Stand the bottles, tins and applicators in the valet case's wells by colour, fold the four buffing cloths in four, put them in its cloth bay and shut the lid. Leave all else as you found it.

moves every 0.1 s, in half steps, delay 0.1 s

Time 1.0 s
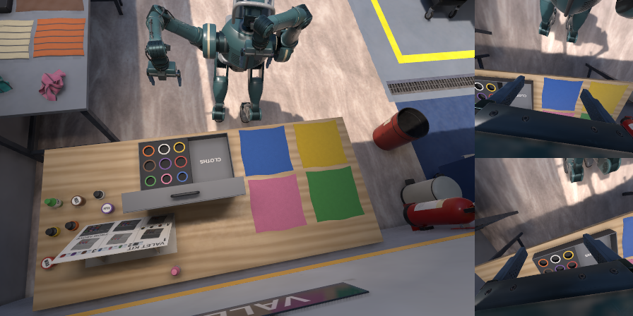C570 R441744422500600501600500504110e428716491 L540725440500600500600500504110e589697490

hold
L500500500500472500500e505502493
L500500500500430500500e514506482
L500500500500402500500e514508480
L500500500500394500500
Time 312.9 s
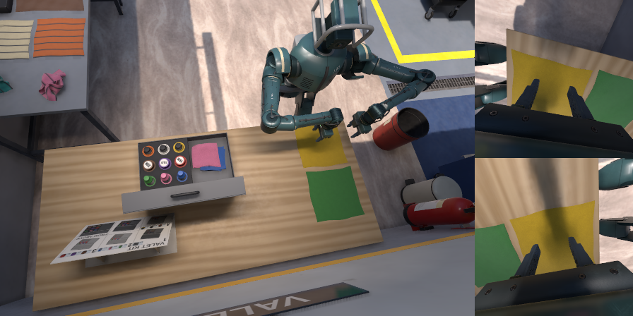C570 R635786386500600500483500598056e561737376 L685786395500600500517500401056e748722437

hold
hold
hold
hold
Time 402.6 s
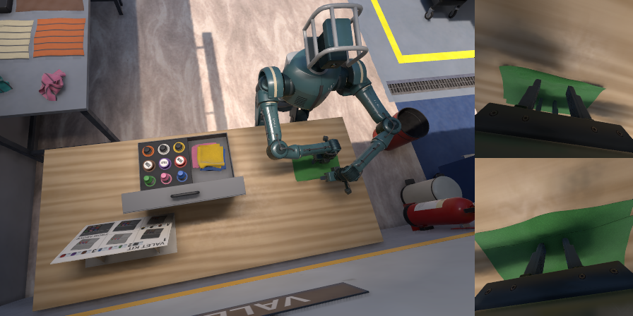C570 R646819359501600494598500517034e572757350 L652805333497598517401500483051e704739379

hold
hold
hold
R498504502500500500493
hold
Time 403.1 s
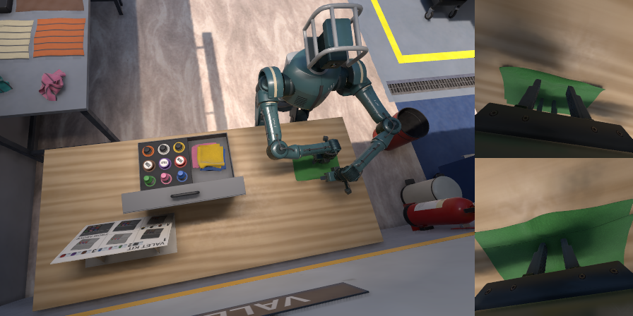C570 R646819359501600494598500517024e572757350 L652805333497598517401500483051e704739379

R498504500
hold
R500504500500500500494
hold
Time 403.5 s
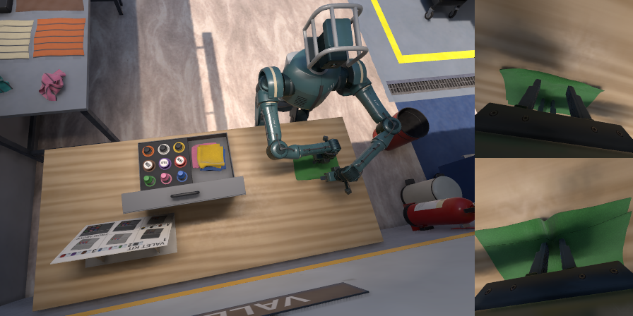C570 R646819359502600494598500518016e572757350 L652805333497598517401500483051e704739379

hold
hold
R498504500500500502494
hold
R498504500500500500496
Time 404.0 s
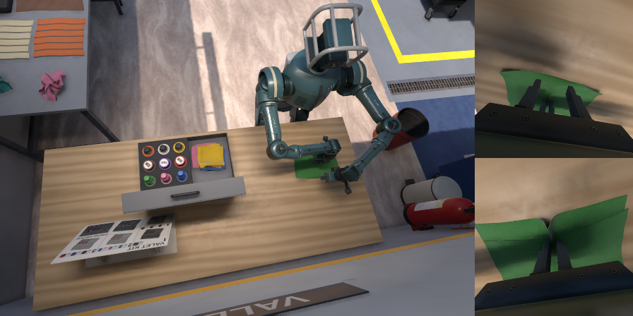C570 R646819359501600493598500518012e572757350 L652805333497598517401500483051e704739379

hold
R498504500500502500497
hold
hold
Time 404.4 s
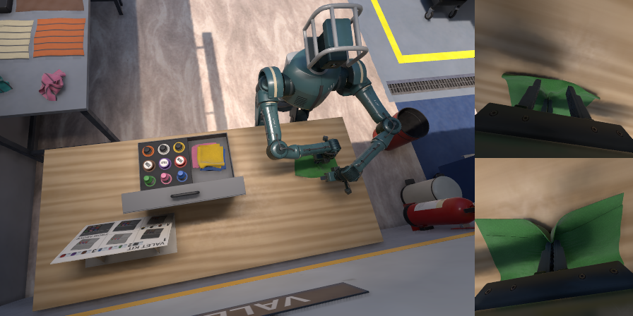C570 R646819359502600493599500517003e572757350 L652805333497598517401500483051e704739379

hold
R500504500500500502497
hold
hold
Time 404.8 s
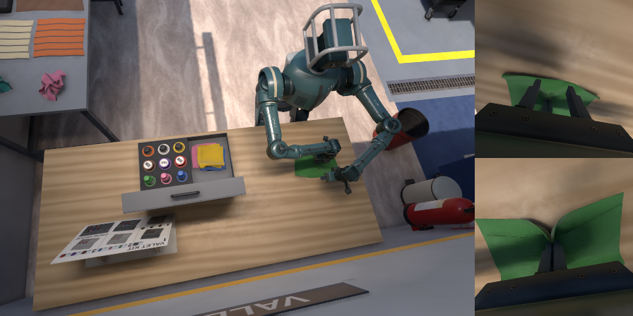C570 R646819359501600493599500517002e572757350 L652805333497598517401500483051e704739379

R498504500502500500504
hold
R498504500500500500500
hold
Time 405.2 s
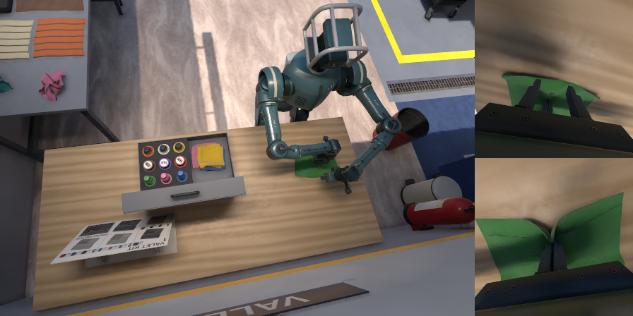C570 R646819359501600494599500517003e572757350 L652805333497598517401500483051e704739379

hold
R500494500
R498484502
R500474504
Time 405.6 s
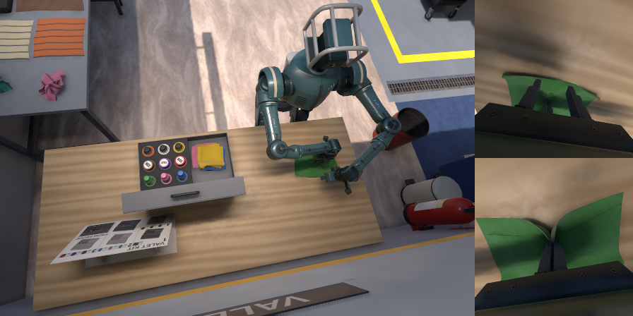C570 R646817359501600494599500517003e572756350 L652805333497598517401500483051e704739379

R498470504
R500480502
hold
R500500500
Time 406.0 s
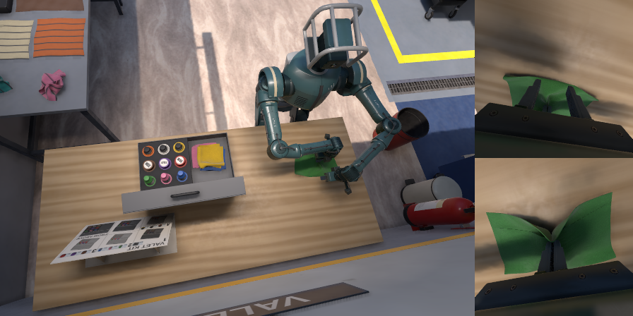C570 R646813359501600494599500517003e572754350 L652805333497598517401500483051e704739379

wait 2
R500516498
R500530496500500500523
R500526498
hold
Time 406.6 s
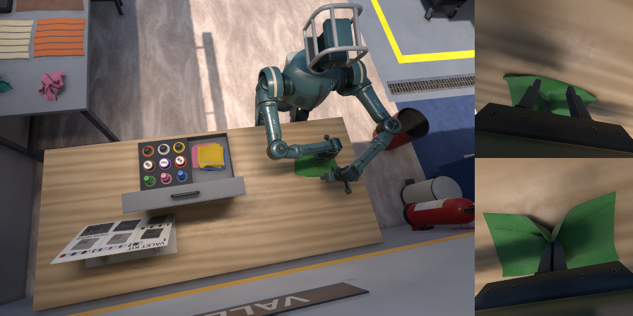C570 R646817359501600494599500517009e572756350 L652805333497598517401500483051e704739379

hold
hold
hold
R500496500
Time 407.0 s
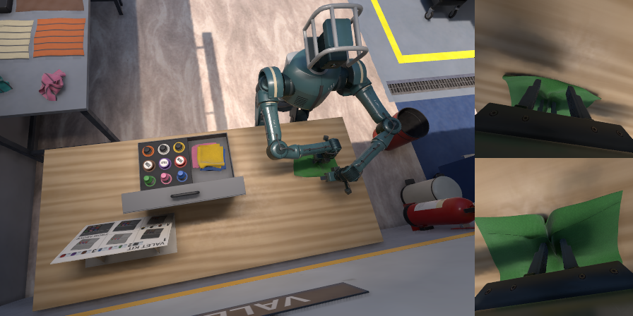C570 R646818359501600494599500517026e572756350 L652805333497598517401500483051e704739379

R500478500498500500500
R500460504494500499520e499472494
R498458518490500497500
R494466531488500497500
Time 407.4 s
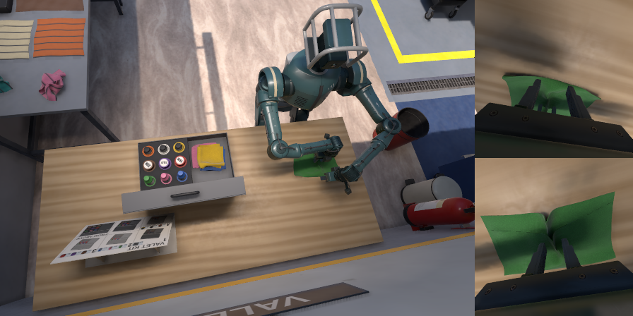C570 R646811360502599489599500517040e572752349 L652805333497598517401500483051e704740379

R491476539486500498500
R491482543486500498500
R494490535490500499500
R497494523494500499500
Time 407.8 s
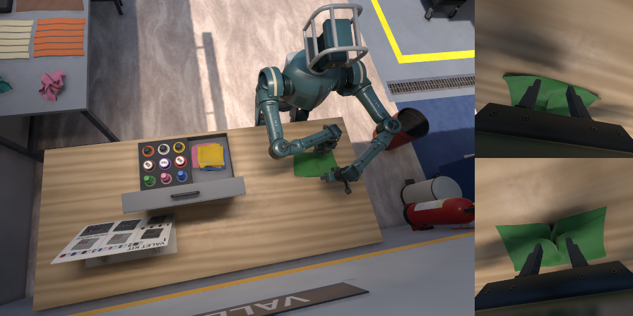C570 R644807368504598480599500517046e573750349 L652805333497598517401500483051e704740379

R497498510496500500500
R498498504
hold
hold
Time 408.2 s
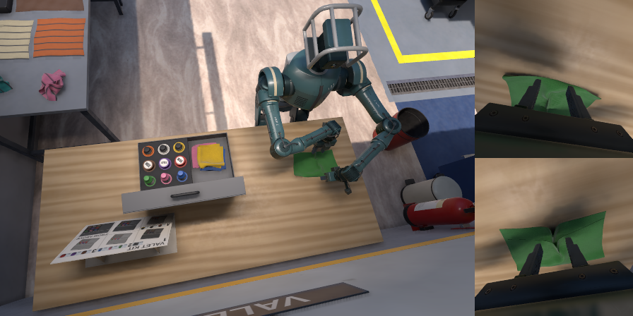C570 R644807370504598478599500517046e574750349 L652805333497598517401500483051e704740379

hold
R503502492502498500493
R506502481504496500500
R506504469506494501500
R507506461508494503493
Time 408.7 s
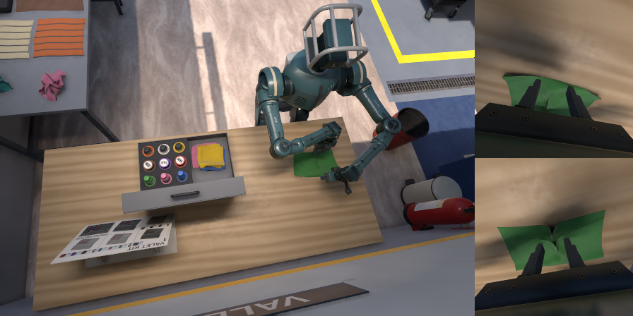C570 R645807367504598480598500519039e573750349 L652805333497598517401500483051e704740379

R511508456508494503500
R509512461508494501494
R507524471506496499500
R504536483502498500500e500512502
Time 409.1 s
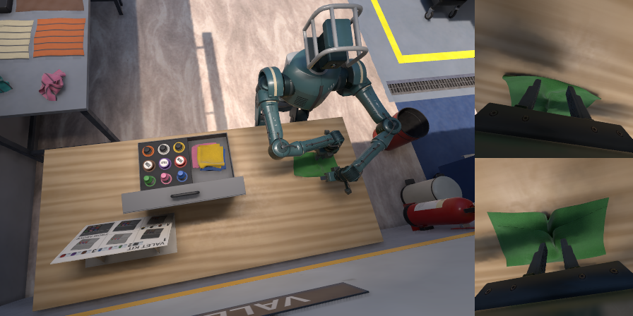C570 R646809359503599486597500523026e572752349 L652805333497598517401500483051e704740379

R501534492500498500500
R502524496
hold
hold
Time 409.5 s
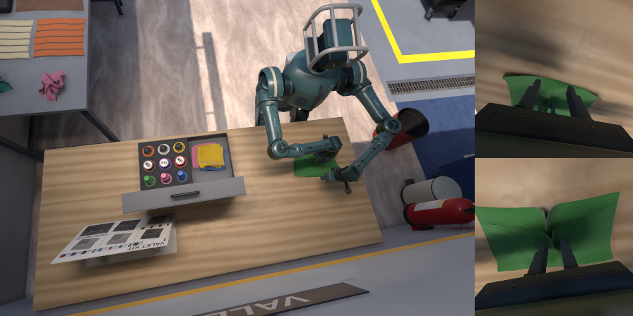C570 R647815357503599487597500524026e572754350 L652805333497598517401500483051e704740379

hold
R500500500500500500493
hold
hold
R500500500500500500493
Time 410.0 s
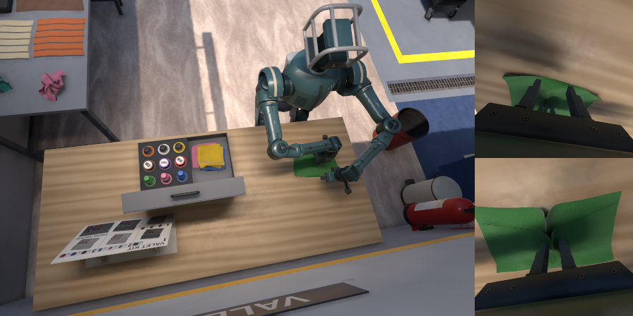C570 R647815357503599487597500524019e572754350 L652805333497598517401500483051e704740379

hold
R500500500500500500496
hold
R500500500500500500497
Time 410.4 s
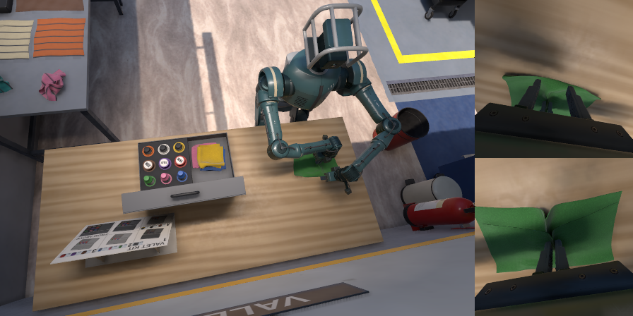C570 R647815357503599487597500524005e572754350 L652805333497598517401500483051e704740379

hold
hold
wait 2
R498492502500500500504
R499484506
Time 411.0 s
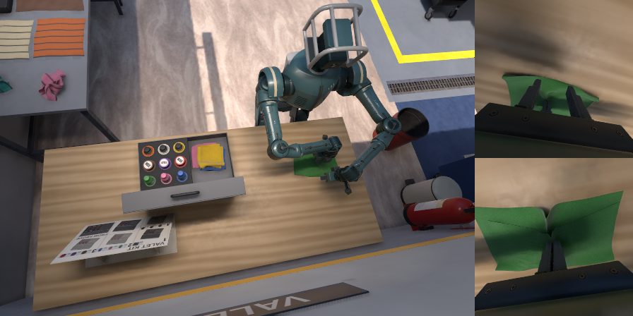C570 R647815357503599487597500524002e572753350 L652805333497598517401500483051e704740379

R498482514
R495486523
R495494527
R495500527
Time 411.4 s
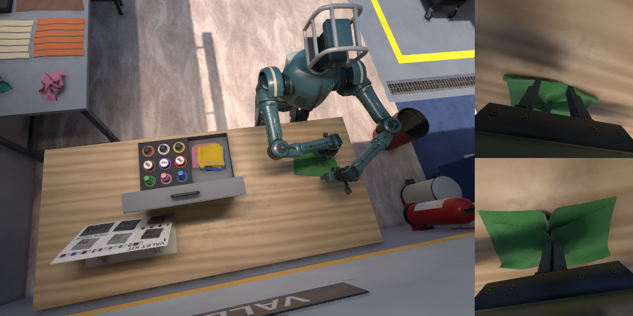C570 R646812361503599487597500524002e572752349 L652805333497598517401500483051e704740379

R496504519
hold
hold
hold
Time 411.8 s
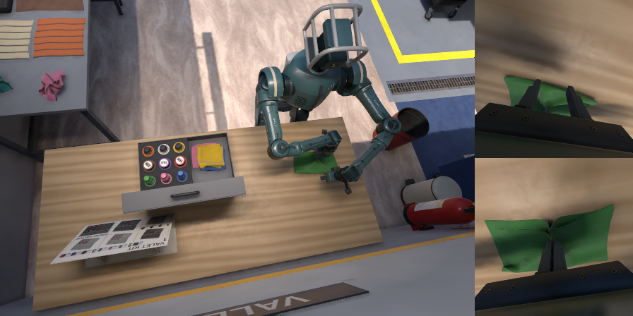C570 R646813364503599487597500524002e572753349 L652805333497598517401500483051e704740379

R500508502
R498516504500500500522
R498514504
hold
hold
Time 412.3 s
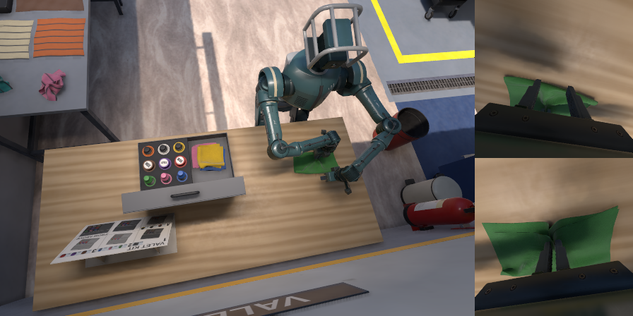C570 R645815364503599487597500524017e572754350 L652805333497598517401500483051e704740379

hold
hold
R500496500
R500484502498500500500
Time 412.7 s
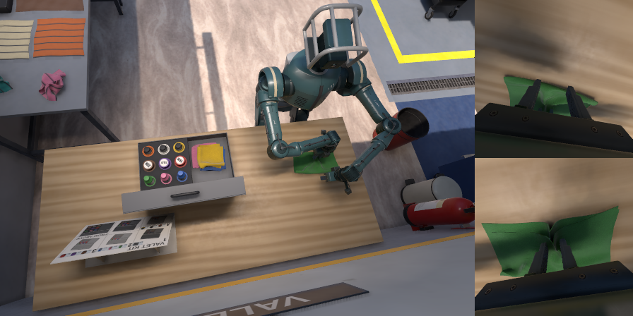C570 R645815365503599487597500524024e572754350 L652805333497598517401500483051e704740379

R501472506498502500520 L498500502
R497468512496504498500 L495504513e504494503
R496474517496506498500 L493508525
R494482519496508498500 L494510533502500498500
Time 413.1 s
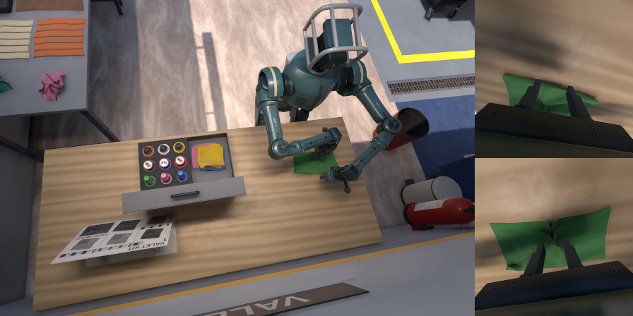C570 R645809367504599484598500522044e572751349 L651806336497598517401500483051e705739379

R494488519496508500500e506488499 L494510533
R496492515496506500500 L493508525502502500500
R497496508 L494506517
R498498504 L497502508
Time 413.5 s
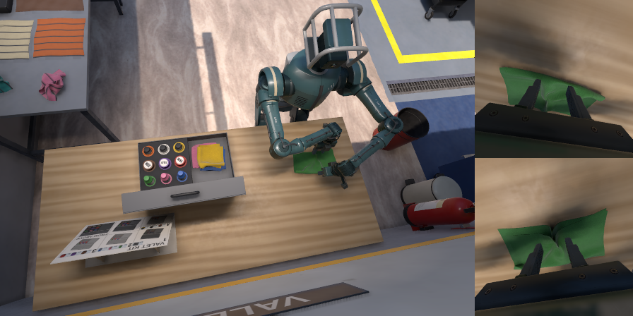C570 R644807370503598482598500518044e574750349 L650807342498598518401501484051e707740380

L500500504
R500500502
hold
hold
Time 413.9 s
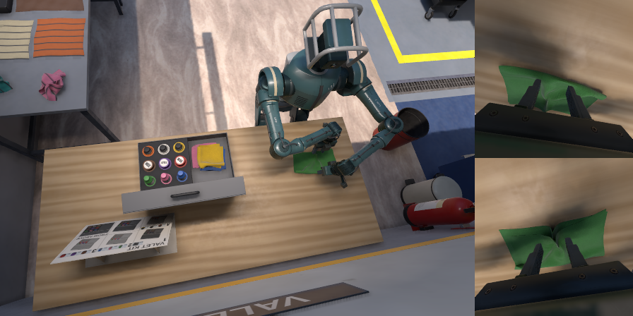C570 R644807370503598482598500518044e574750349 L650807342498598518401501484051e707740380

hold
R500508500 L495510507500504500500
R500514500 L491522513500508498500
R500518498 L488528518502510498500
R500518498 L490528515502508500500
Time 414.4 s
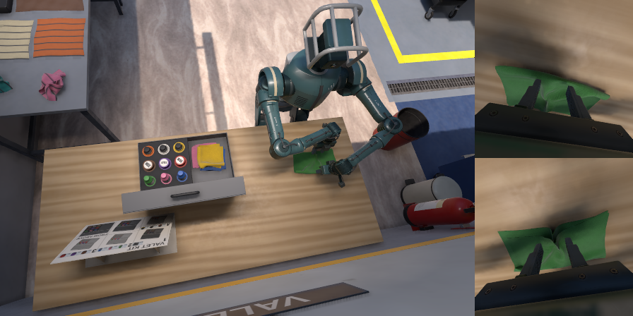C570 R644809370503598482598500518044e574751350 L648811344500598519401502488051e706741380

R500526500 L493530511500506500500
R500534500 L498534504
R500532500 L500532500
R500524500 L500526498
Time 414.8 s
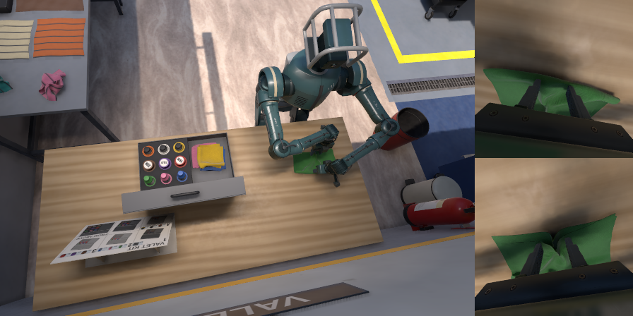C570 R644815370503598482598500518044e574754350 L648818346500598519400502491051e706745380

R500516500 L500518500e496504498
R500512500 L500512500e498500498
Le500498500
hold
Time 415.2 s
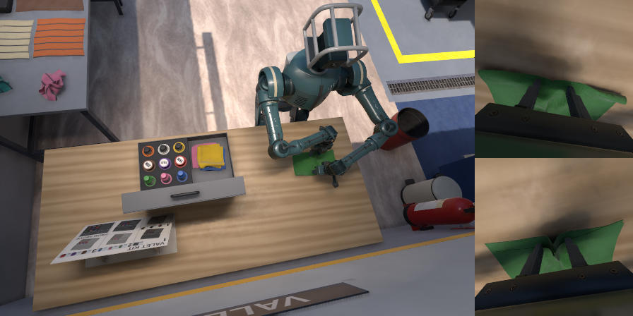C570 R644818370503598482598500518044e574756350 L648819346500598519400501491050e705745379

hold
hold
L502508500
R500500500500500500493 L502510500502498500493
hold
